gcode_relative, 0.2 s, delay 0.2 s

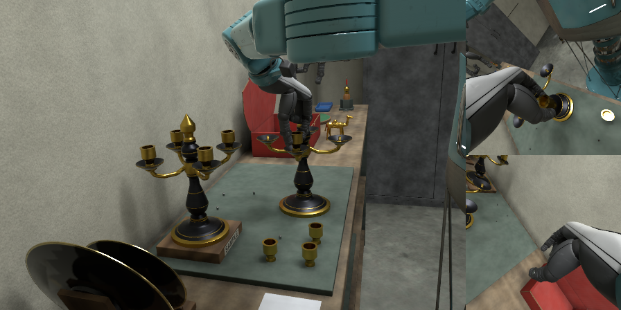R 471 -302 263, 0 0 -100, 95 32 0, 28, tips 15 17 124, 15 76 125, 6 44 74. L 436 63 201, 1 1 -100, 45 89 2, 15, tips 15 -26 124, 15 -68 125, 6 -45 63. Camera 288 810 408, 34 -89 -30, -94 -33 -8

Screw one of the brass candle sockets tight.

T2 G91 G1 X0.0 Y-0.6 Z-0.2 A-0.1 B0.1 C15.1 S16.8
T2 M100 (middle) 0.0 0.0 2.6
